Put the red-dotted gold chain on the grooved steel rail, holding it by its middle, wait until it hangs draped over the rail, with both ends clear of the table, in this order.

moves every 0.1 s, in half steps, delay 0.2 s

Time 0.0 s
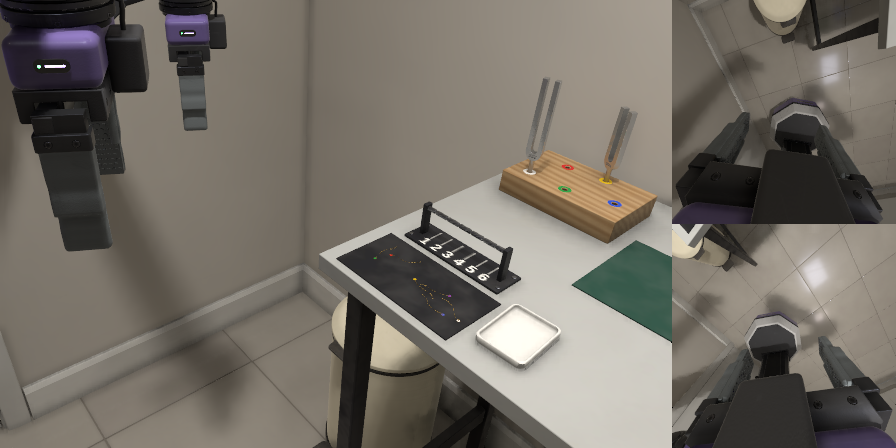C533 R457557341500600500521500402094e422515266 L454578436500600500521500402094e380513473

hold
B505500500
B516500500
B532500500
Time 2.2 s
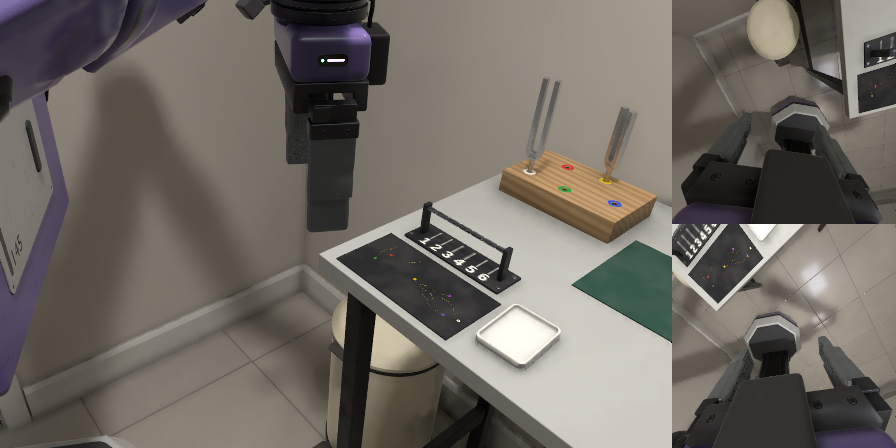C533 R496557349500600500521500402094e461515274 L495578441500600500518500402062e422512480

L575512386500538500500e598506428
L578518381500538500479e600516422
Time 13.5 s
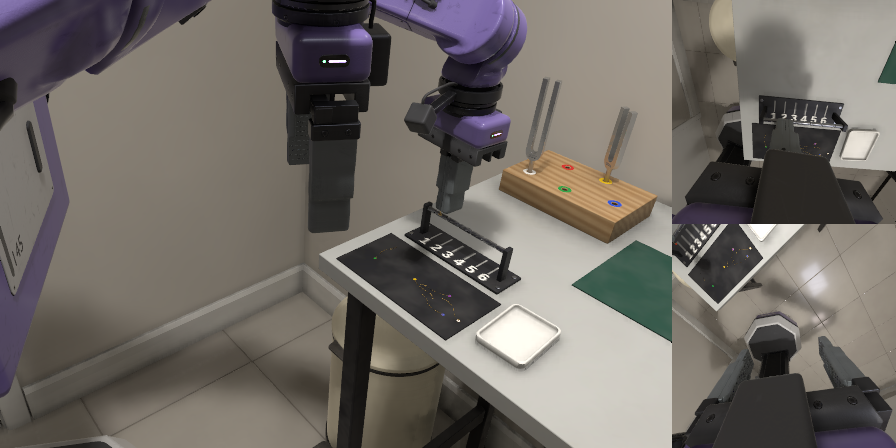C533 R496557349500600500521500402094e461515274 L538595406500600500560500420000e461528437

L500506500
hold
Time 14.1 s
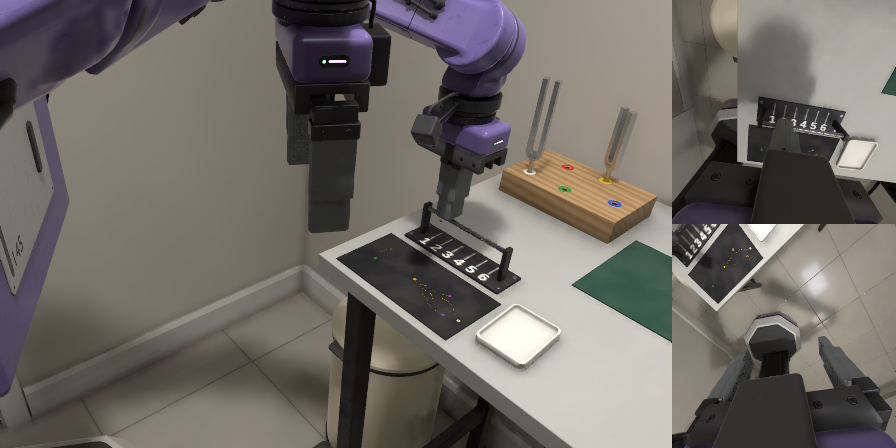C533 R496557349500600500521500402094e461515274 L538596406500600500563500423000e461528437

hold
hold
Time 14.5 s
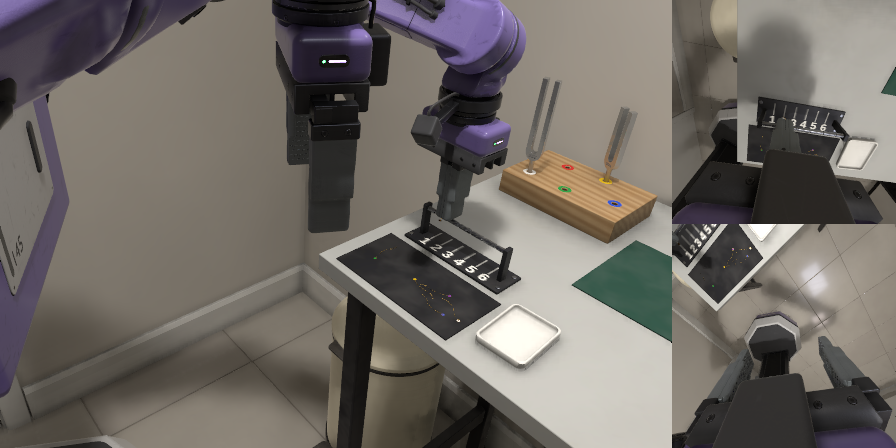C533 R496557349500600500521500402094e461515274 L538596406500600500563500423000e461528437

hold
hold
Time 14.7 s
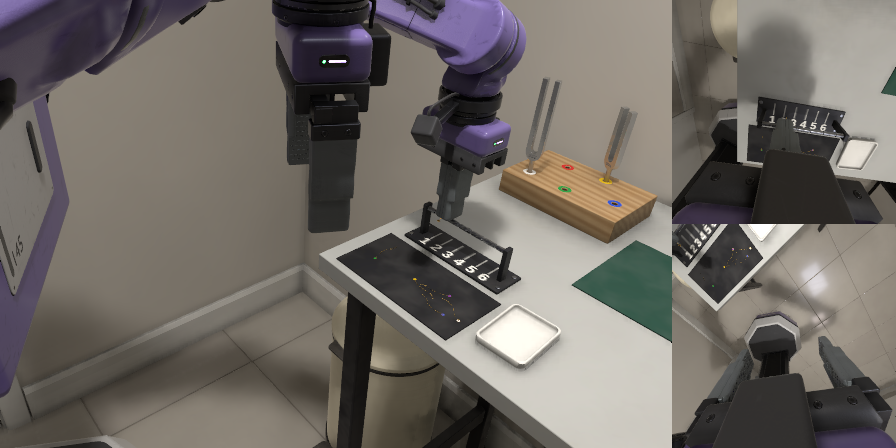C533 R496557349500600500521500402094e461515274 L538596406500600500563500423013e461528437

hold
hold
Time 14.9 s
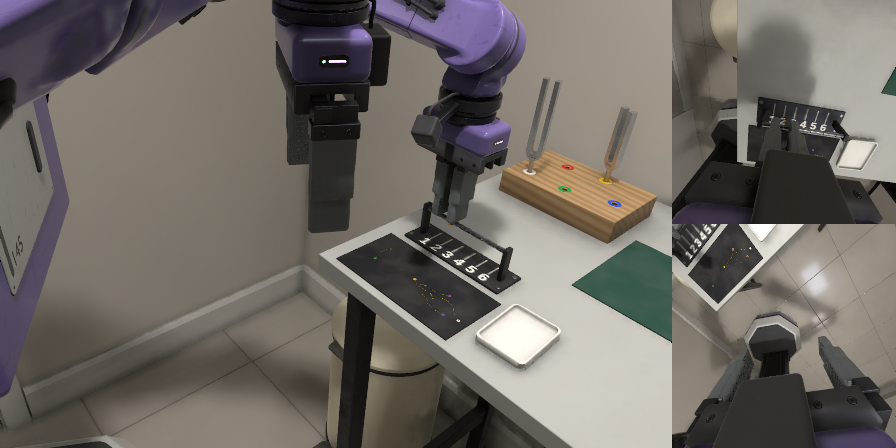C533 R496557349500600500521500402094e461515274 L538596406500600500563500423013e461528437

L500496500
L500490500
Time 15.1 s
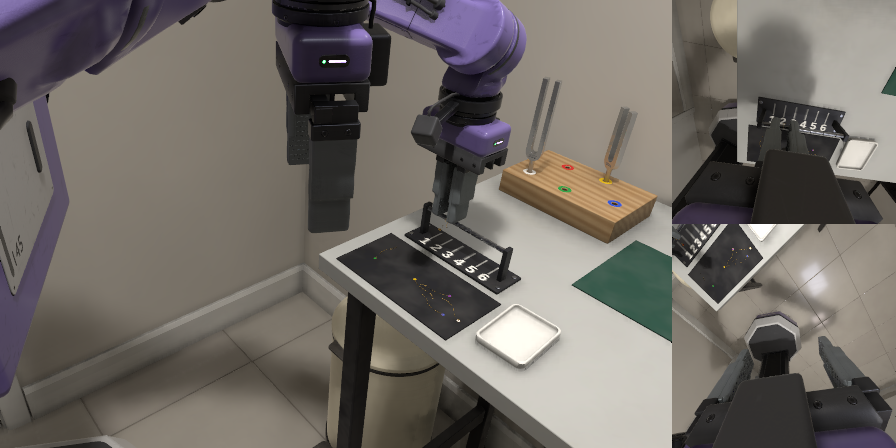C533 R496557349500600500521500402094e461515274 L538596406500600500563500423013e461528437

L500476500500500500522
L498460499
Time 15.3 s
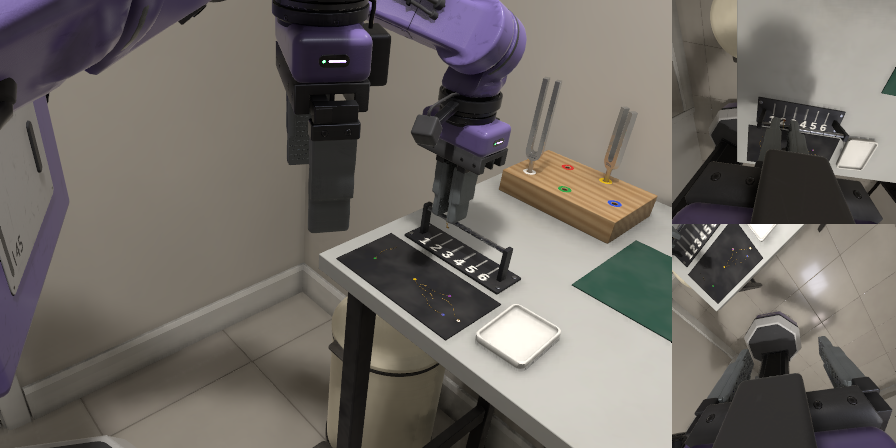C533 R496557349500600500521500402094e461515274 L538596406500600500563500423013e461528437

L495440496500500500526
L487424489e486476497
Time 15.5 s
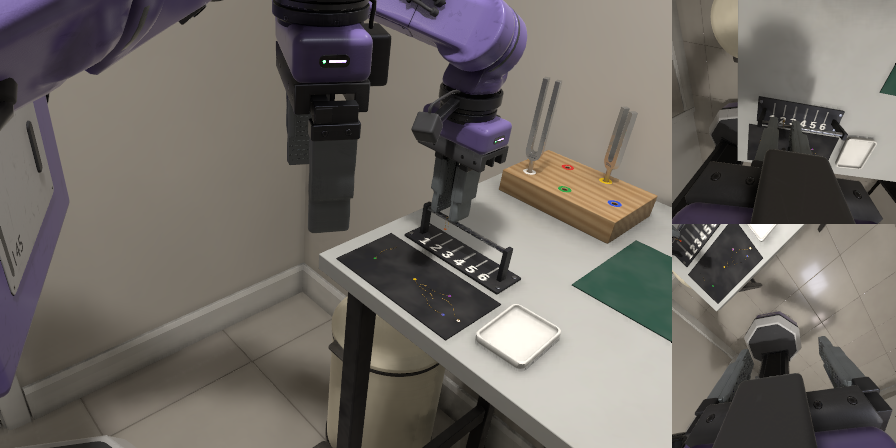C533 R496557349500600500521500402094e461515274 L538593406500600500563500423035e461527437

L482420485e484472497
L479430482
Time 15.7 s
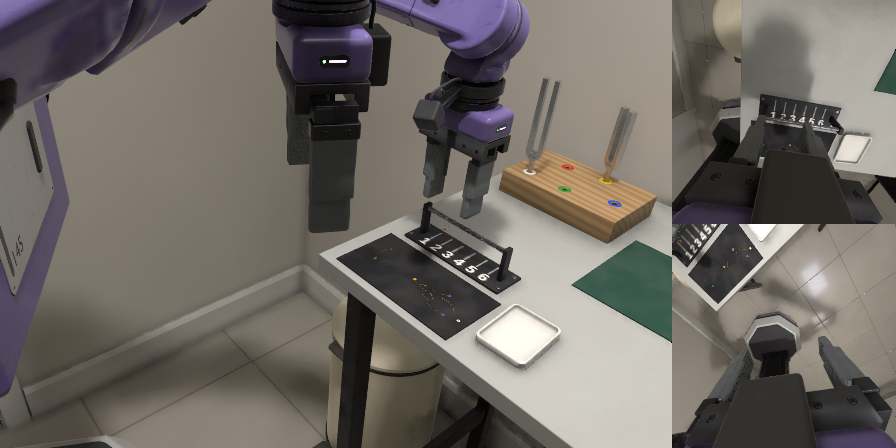C533 R496557349500600500521500402094e461515274 L538589406500600500563500423060e459525437

L482450485
L489472490
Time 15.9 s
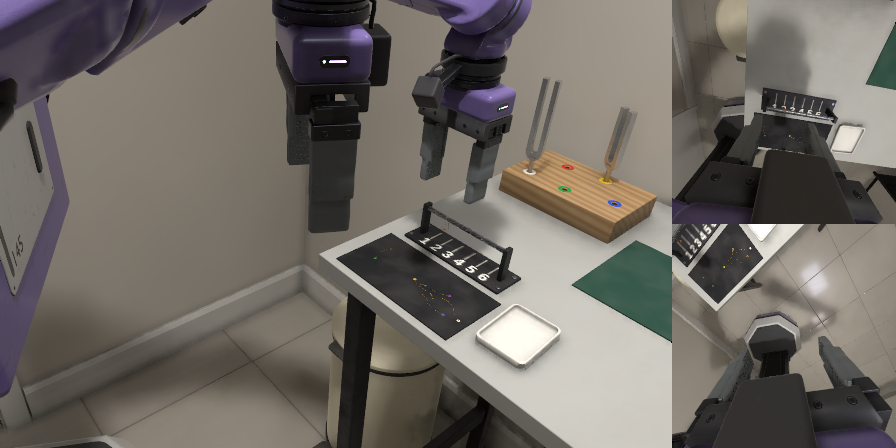C533 R496557349500600500521500402094e461515274 L536581404500600500563500423060e458523436

hold
L498498499
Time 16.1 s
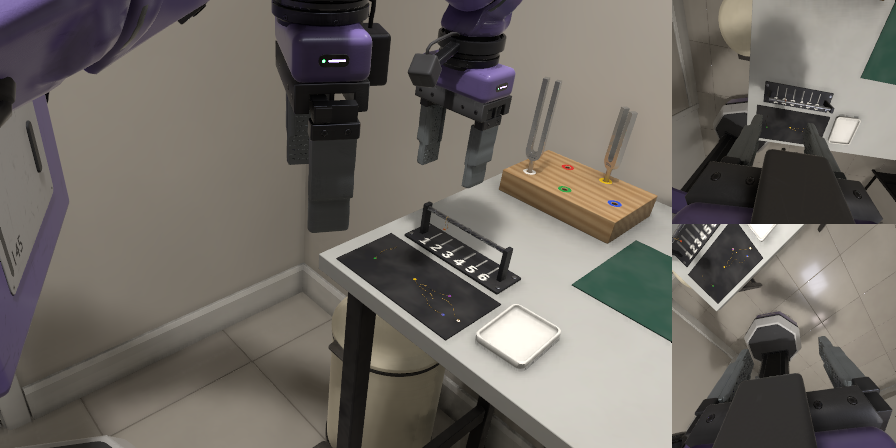C533 R496557349500600500521500402094e461515274 L534578403500600500563500423060e457521436

hold
hold
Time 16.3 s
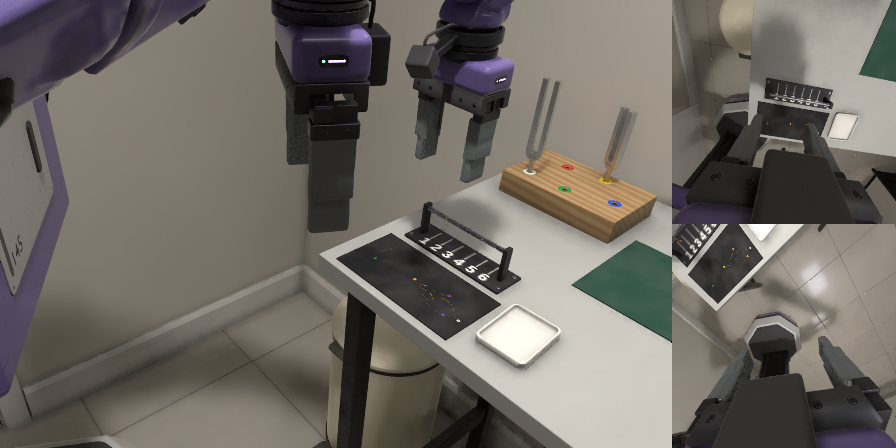C533 R496557349500600500521500402094e461515274 L534578403500600500563500423060e457521436

hold
hold
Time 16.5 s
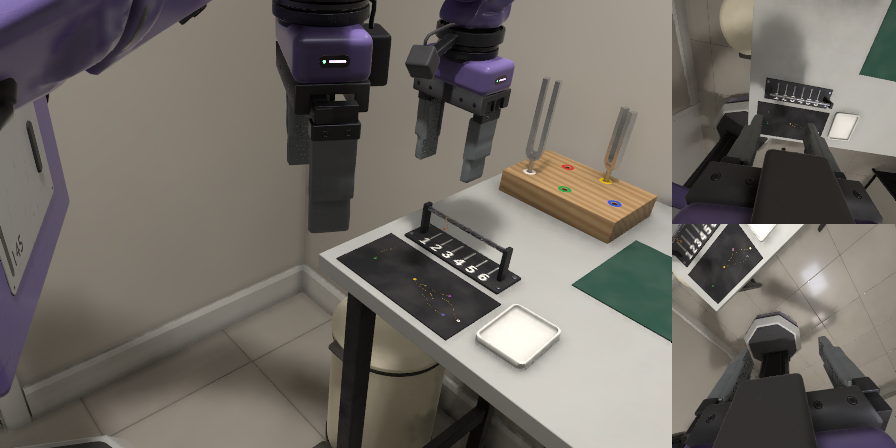C533 R496557349500600500521500402094e461515274 L534578403500600500563500423060e457521436

hold
hold
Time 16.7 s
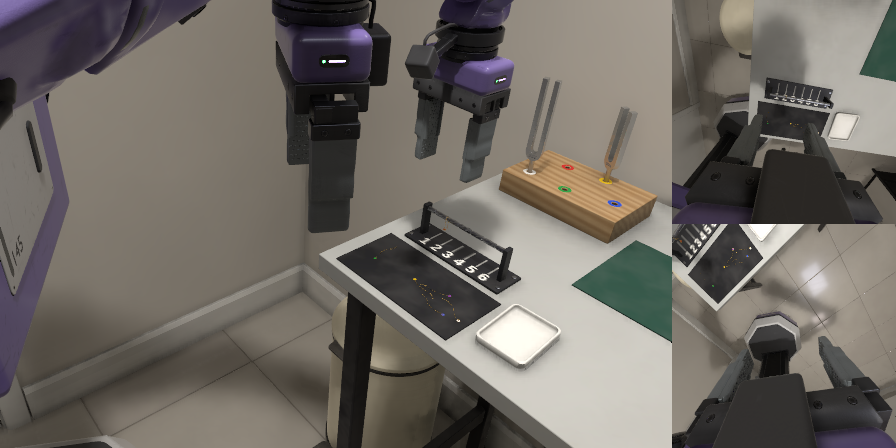C533 R496557349500600500521500402094e461515274 L534578403500600500563500423060e457521436

hold
hold
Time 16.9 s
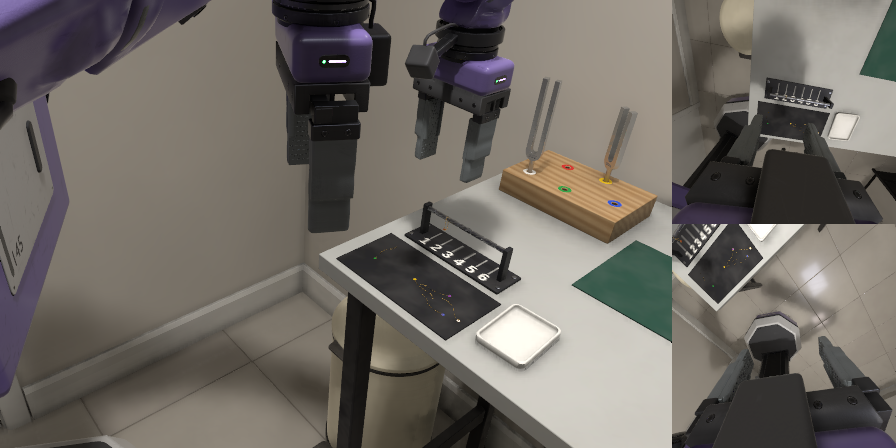C533 R496557349500600500521500402094e461515274 L534578403500600500563500423060e457521436

hold
hold
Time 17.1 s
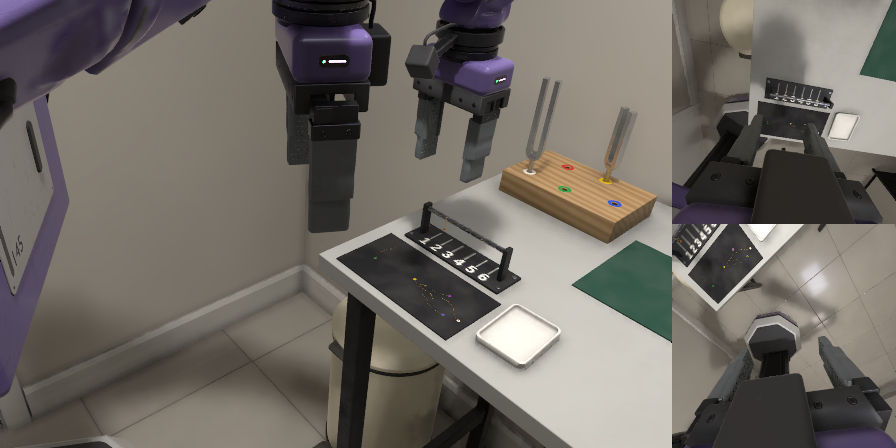C533 R496557349500600500521500402094e461515274 L534578403500600500563500423060e457521436

hold
hold
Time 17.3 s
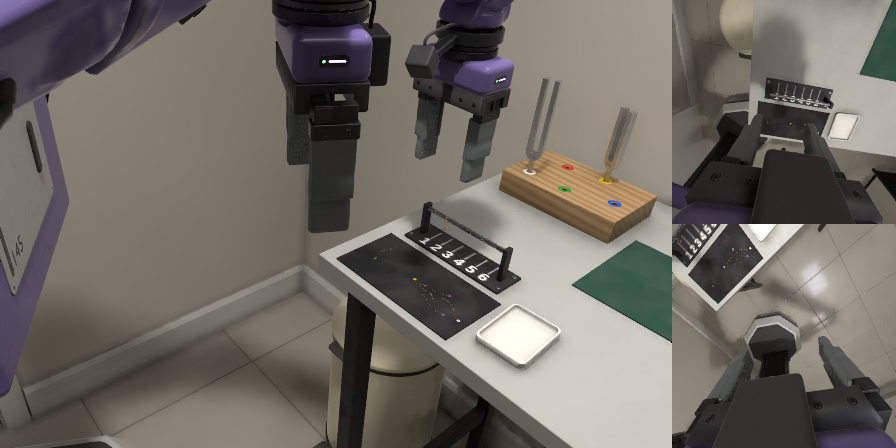C533 R496557349500600500521500402094e461515274 L534578403500600500563500423060e457521436

hold
hold
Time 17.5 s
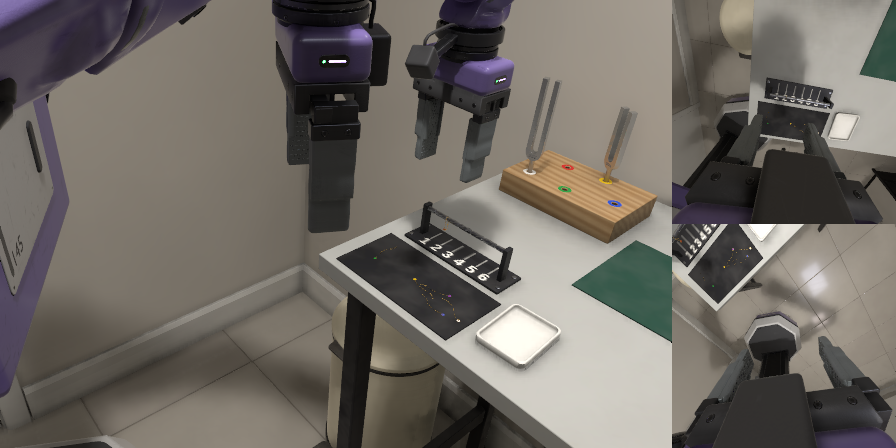C533 R496557349500600500521500402094e461515274 L534578403500600500563500423060e457521436

hold
hold
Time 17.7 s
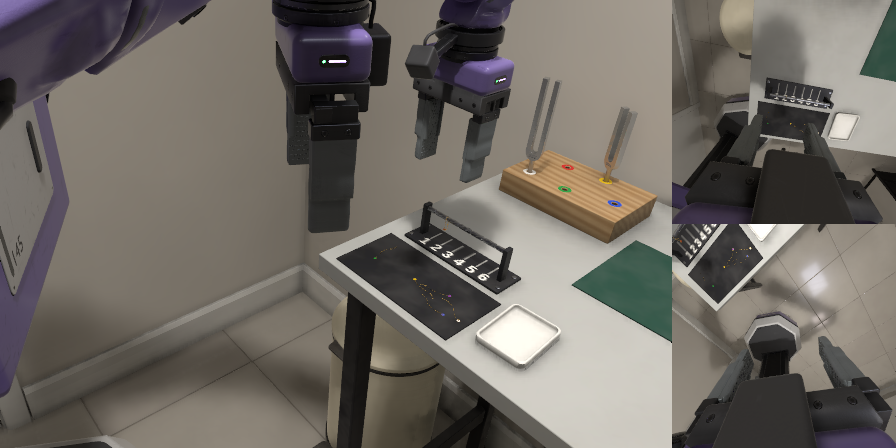C533 R496557349500600500521500402094e461515274 L534578403500600500563500423060e457521436

hold
hold
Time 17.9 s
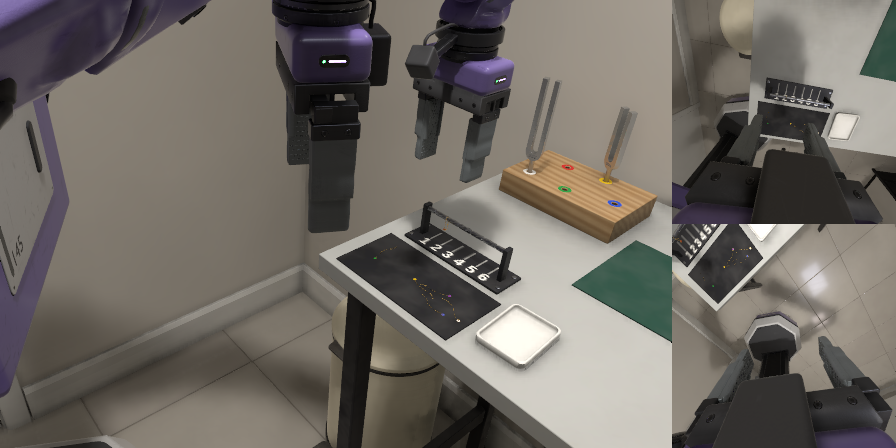C533 R496557349500600500521500402094e461515274 L534578403500600500563500423060e457521436

hold
hold
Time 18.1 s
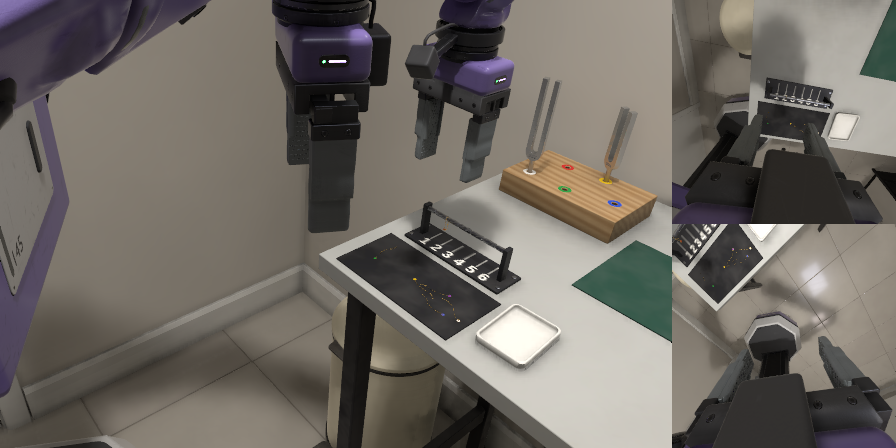C533 R496557349500600500521500402094e461515274 L534578403500600500563500423060e457521436

hold
hold
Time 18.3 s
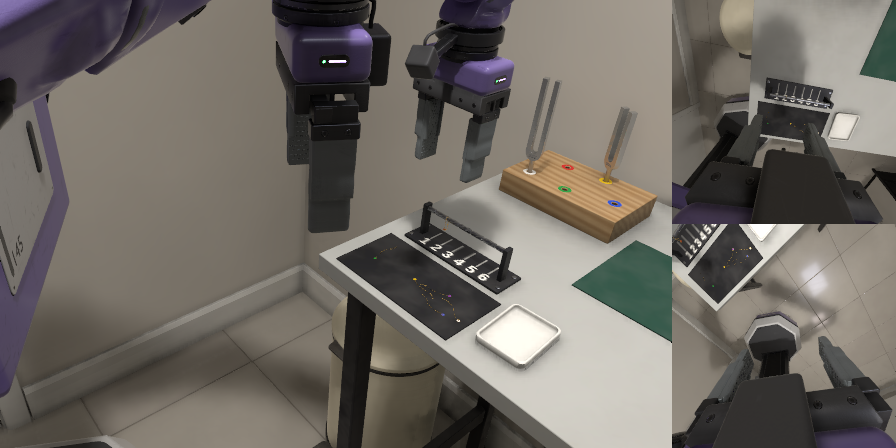C533 R496557349500600500521500402094e461515274 L534578403500600500563500423060e457521436

hold
hold
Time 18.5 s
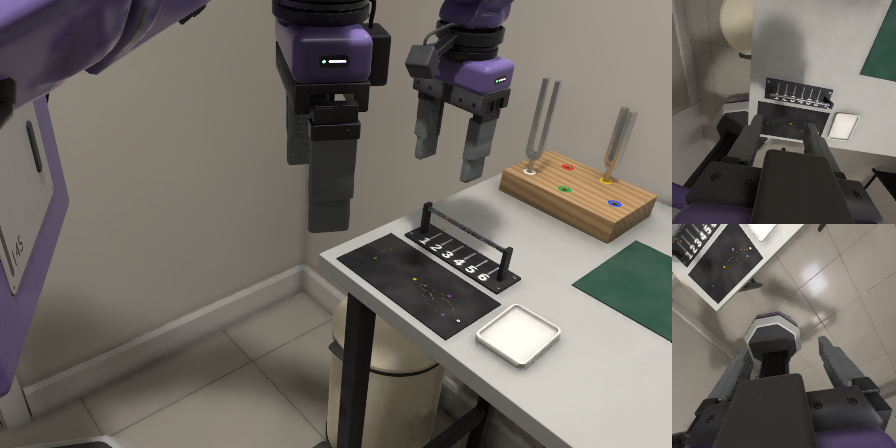C533 R496557349500600500521500402094e461515274 L534578403500600500563500423060e457521436

hold
hold
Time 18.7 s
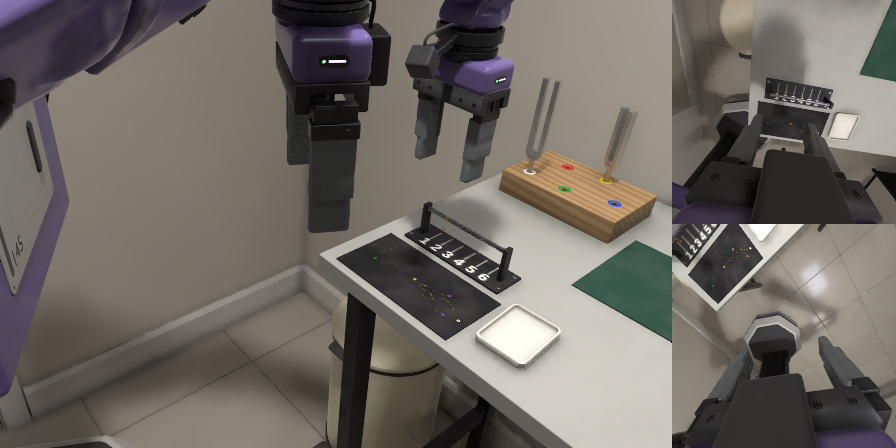C533 R496557349500600500521500402094e461515274 L534578403500600500563500423060e457521436

hold
hold
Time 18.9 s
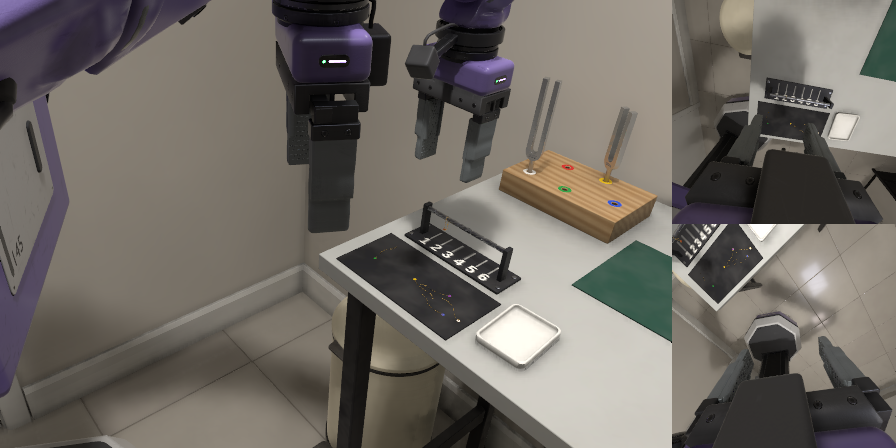C533 R496557349500600500521500402094e461515274 L534578403500600500563500423060e457521436

done
